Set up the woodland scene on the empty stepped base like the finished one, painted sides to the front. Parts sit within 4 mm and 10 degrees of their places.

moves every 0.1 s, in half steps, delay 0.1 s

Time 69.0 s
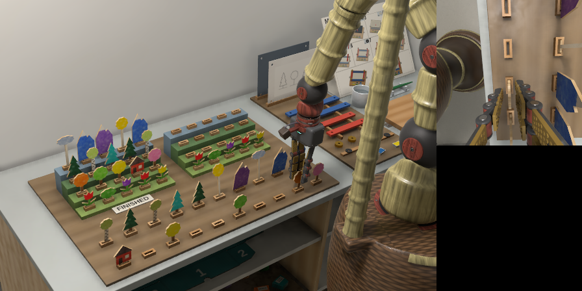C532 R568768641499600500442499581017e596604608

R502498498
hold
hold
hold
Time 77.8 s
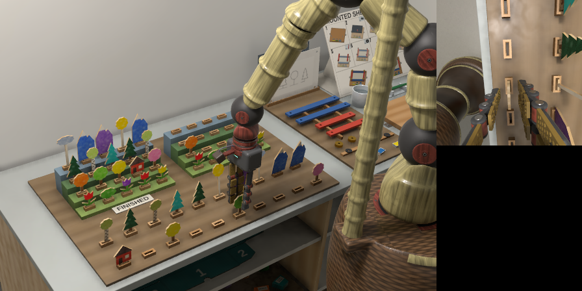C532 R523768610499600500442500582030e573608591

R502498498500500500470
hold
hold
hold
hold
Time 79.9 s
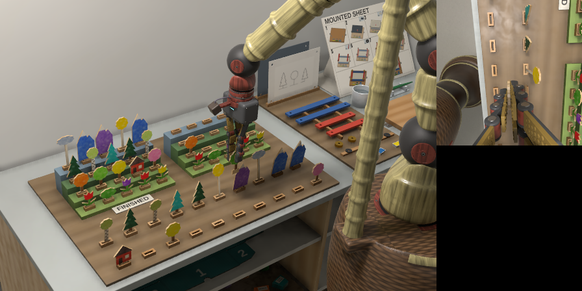C532 R518738623499600499442500582003e588597590

R469498596
R469514596
R470526592
R471536590
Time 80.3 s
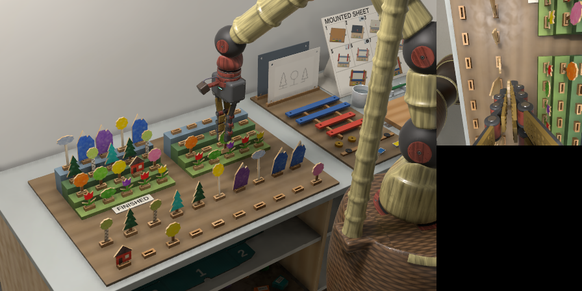C532 R511736644500600499442501582003e581602601

R473542588
R473544586
R474544582
R477540571
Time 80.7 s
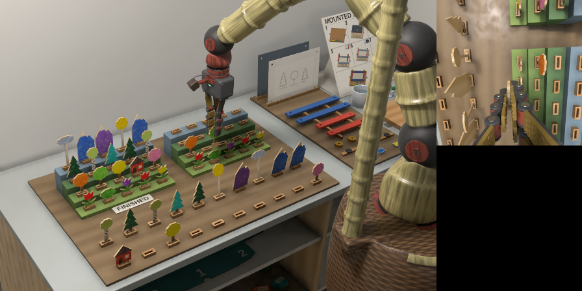C532 R505745664500600499442501582003e571612614

R482532557
R487524540
R493516523
R498508510
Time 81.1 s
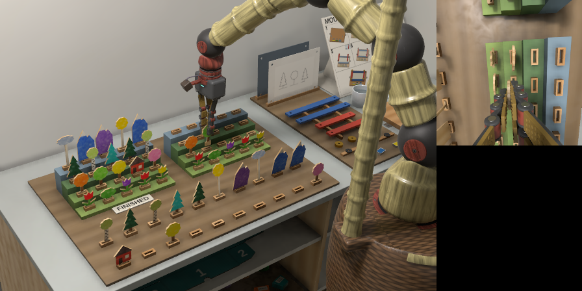C532 R500753677500600499443501582003e565621623

hold
R502498498
hold
hold
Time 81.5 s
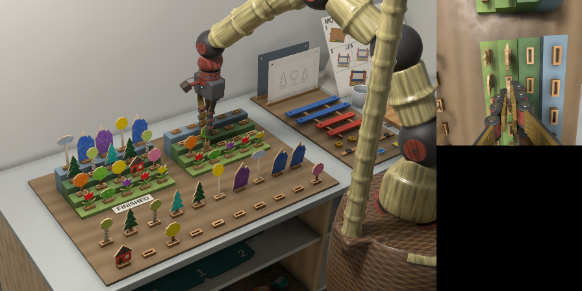C532 R500755678499600500442500582003e565623624

R502504498
R504512499
R504516499
R502514498
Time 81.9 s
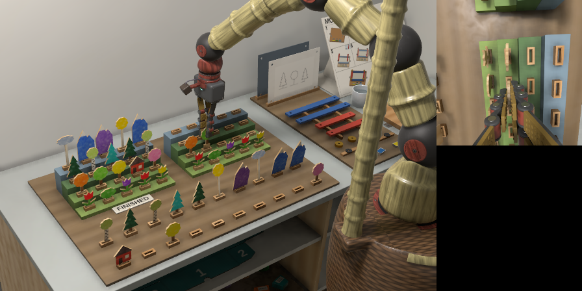C532 R500757679500600500442500582003e564624624

R502508498
R502504498
R502498498500506500500
R502496498500512500500
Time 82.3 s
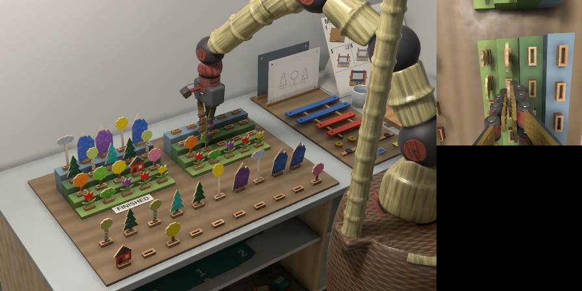C532 R500760679500600500443500582003e563625625

hold
hold
R502496498500502500514
hold
hold
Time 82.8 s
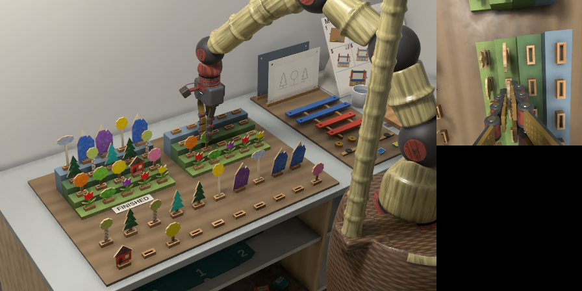C532 R500760678500600500447500585003e563625625

hold
hold
hold
R502494498500500502510
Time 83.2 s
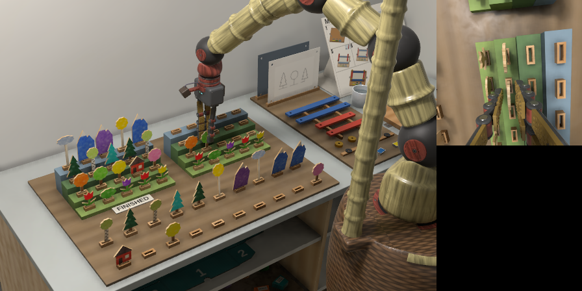C532 R500760678500600500447500585020e563625625

R502484498
R502472498
R498454498
R493444492500498498500
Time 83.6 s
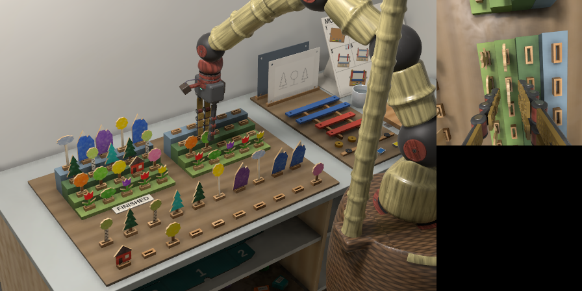C532 R499756678499600500447500585030e564624624

R481446473
R467456452500498500500
R460466428
R460476410
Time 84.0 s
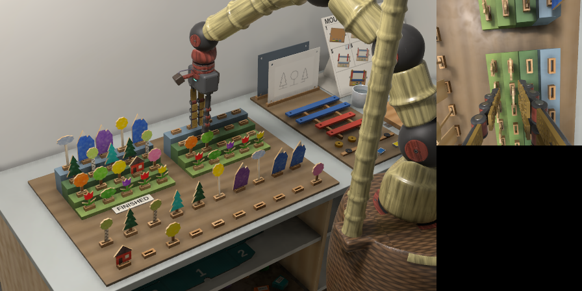C532 R494746671499600500446500584030e565619619

R466484403
R470492400500498500500
R475498398
R477502399
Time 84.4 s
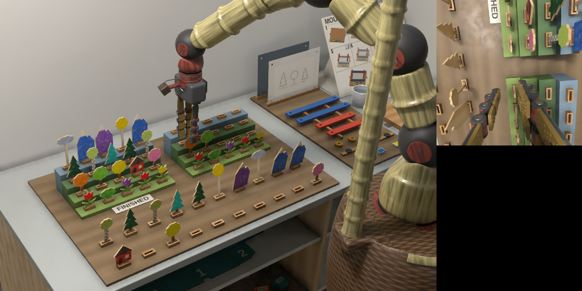C532 R486744650500600501445499584030e562615609

R481504398
R483506396498498502500
R485508397
R487512397
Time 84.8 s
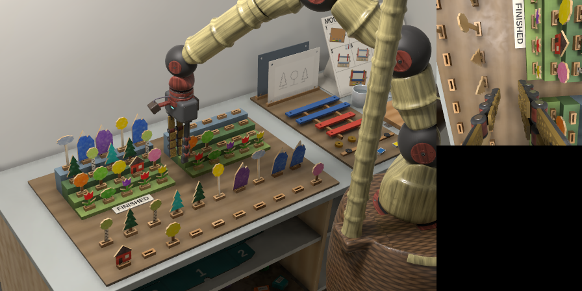C532 R481746628499600500445499583030e560614598

R489514397500498500500
R493516398
R495518397
R499518400
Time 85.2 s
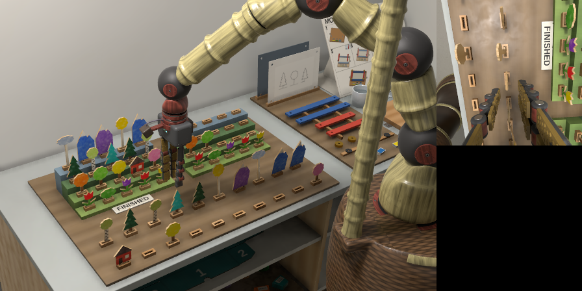C532 R478750606500600501444499583030e558614588

R502522402498498500500
R507524409
R510524424
R510522443
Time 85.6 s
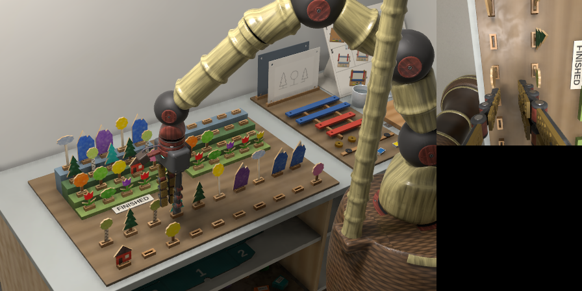C532 R478755585500600501443499582030e556615579

R510516463
R507512479498498502500
hold
R505500497
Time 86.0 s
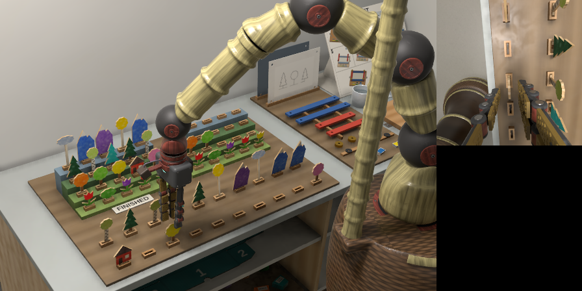C532 R479759578500600500442500582030e555616575

hold
hold
R500506500
R500516500
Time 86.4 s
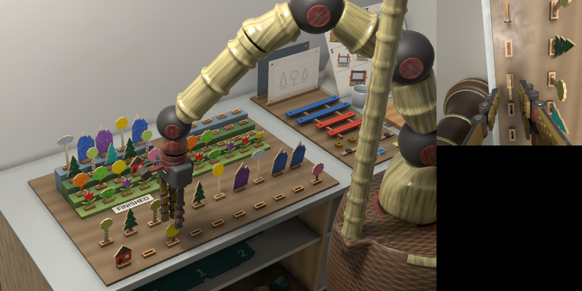C532 R479759578499600500442500582030e555616575

R502528500
R500530500
R502524500
R502512498
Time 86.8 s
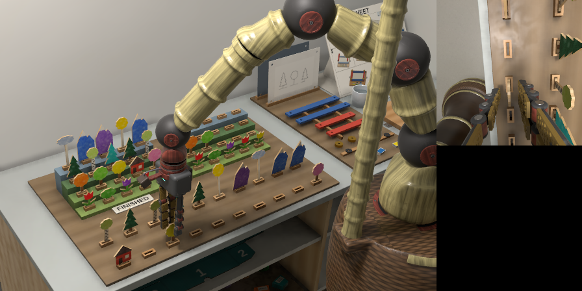C532 R479766578500600499442500582030e551620575

R504502499
R504498499
hold
R502498498500500500470
hold
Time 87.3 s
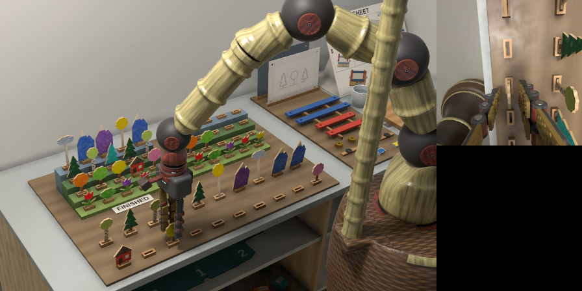C532 R479767578499600500442500582030e551621575

R502496498
hold
hold
hold
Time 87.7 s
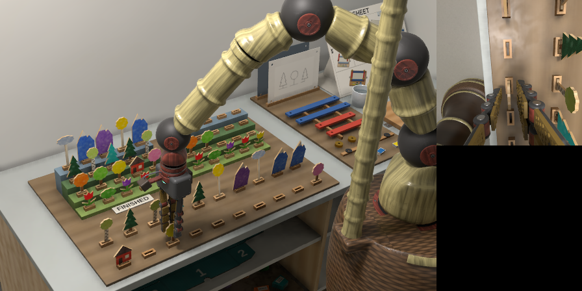C532 R479768578500600499442500582022e550621575

hold
hold
hold
hold
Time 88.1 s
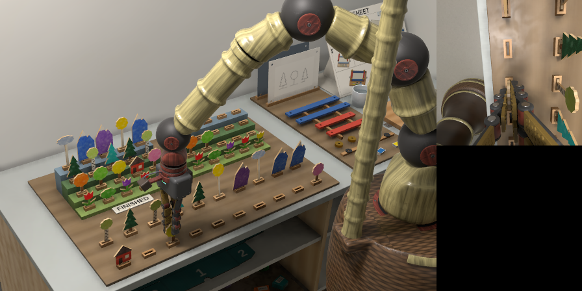C532 R479768578500600499442500582003e550621575

R502494498
R502484498
R502470498
R502448500
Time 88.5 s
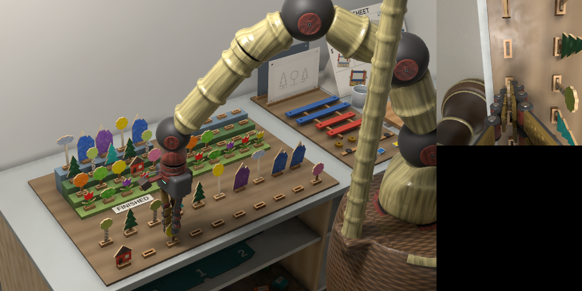C532 R479767578500600499442500582003e551620575

R503430505
R510424522
R519428545
R526440569
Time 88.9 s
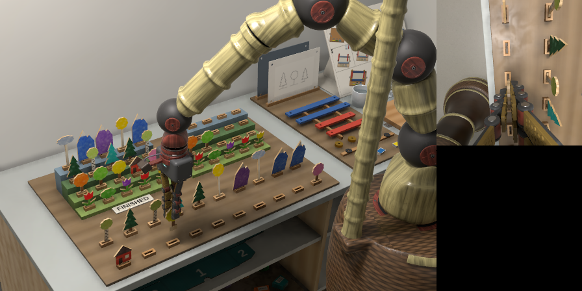C532 R479754580499600500442500582003e558613576

R529448584
R532460591
R533470595
R534478597
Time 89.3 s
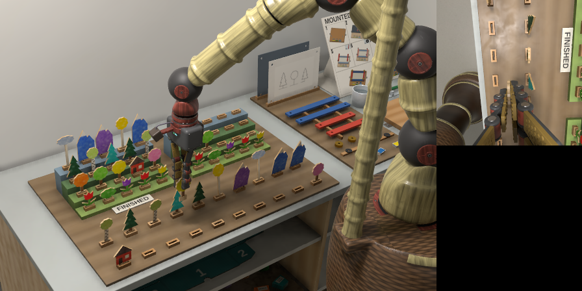C532 R485743598499600499442500582003e566607583

R534484599
R534490599
R534494599
R534498601
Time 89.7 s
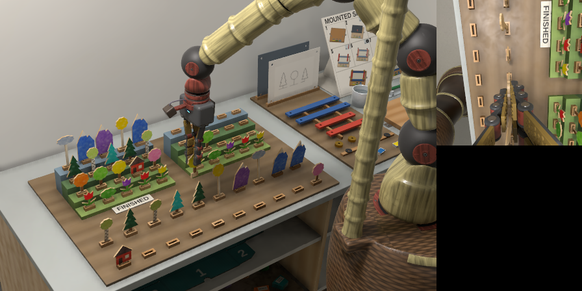C532 R492740620499600499442501582003e571605592

R532502601
R532506601
R532508601
R532510599
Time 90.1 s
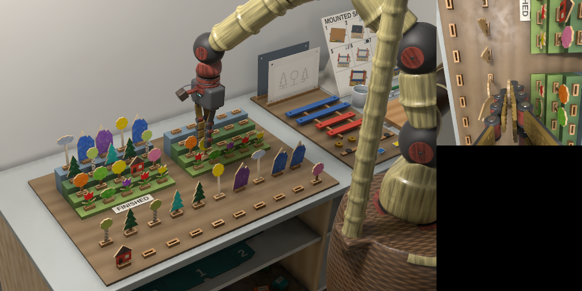C532 R499741642500600499442501582003e572607602

R530510598
R530514598
R528518598
R527522596
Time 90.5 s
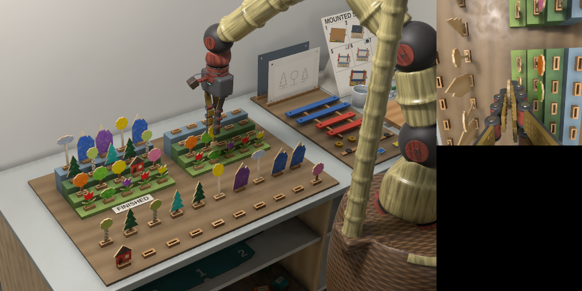C532 R506744664500600499442501582003e573611613

R524524589
R520530570
R514532548
R509528524
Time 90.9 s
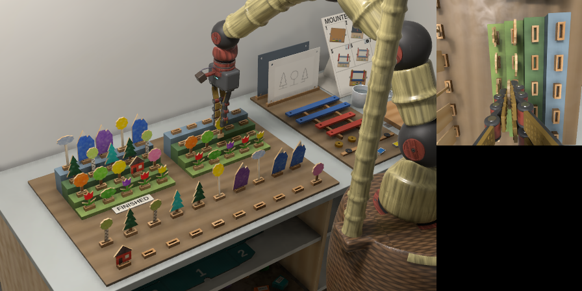C532 R511750683500600499442501582003e572618625

R504518509
R502506500502500502500
hold
hold
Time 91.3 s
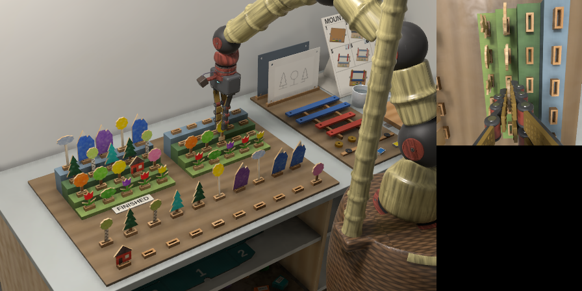C532 R511755687499600500442500582003e571621628

hold
R502506498
R502514498
R502516498
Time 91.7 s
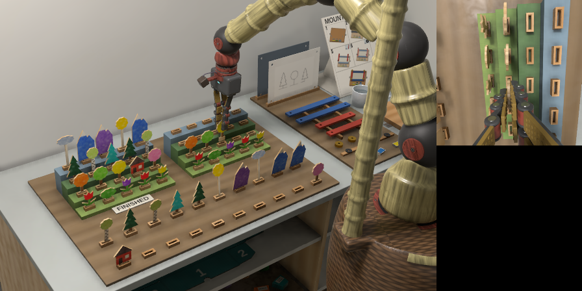C532 R512755687499600500442500582003e571622628

R502514500
R502510498
R502504498
R502498498500506500500
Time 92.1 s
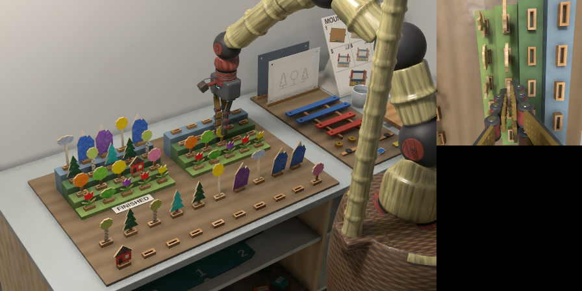C532 R512759687499600500442500582003e570624629

R502498498500512500500
R502498498500510500500
hold
hold
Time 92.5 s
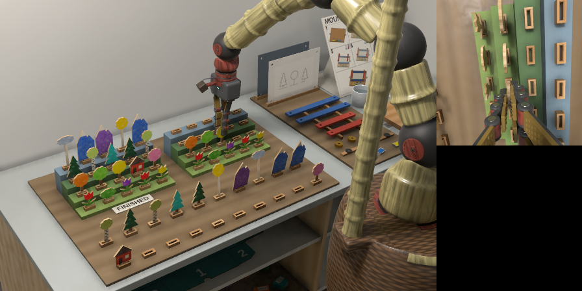C532 R512759687499600500447500585003e569624629

R502498498502502500514
hold
hold
hold
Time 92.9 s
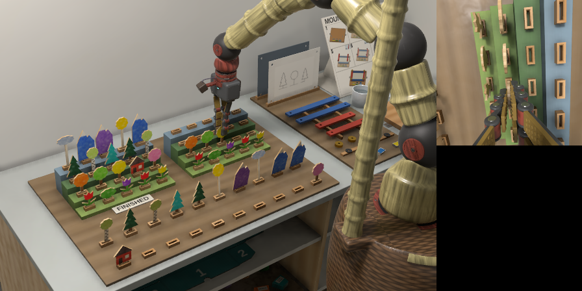C532 R512759687499600500447499585003e570624629

hold
hold
R502492498500500500510
R502482498
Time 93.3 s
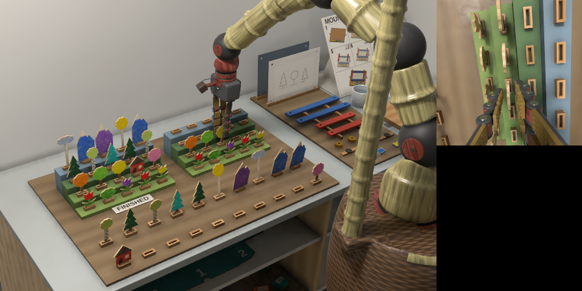C532 R512760687499600500447499585021e570624629

R502470498
R500452498
R495444493
R481450475500498500500
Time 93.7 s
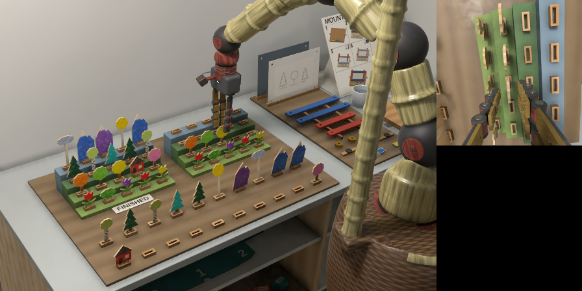C532 R511753687499600501447499585030e571621627

R465468454
R453480431
R449486413
R449490405
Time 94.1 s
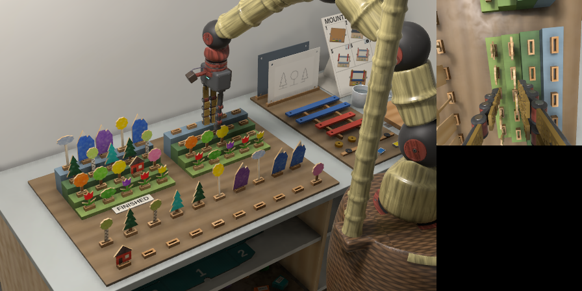C532 R502747675500600501446499584030e570617621

R451494404
R453496404498498502500
R455498403
R455500403
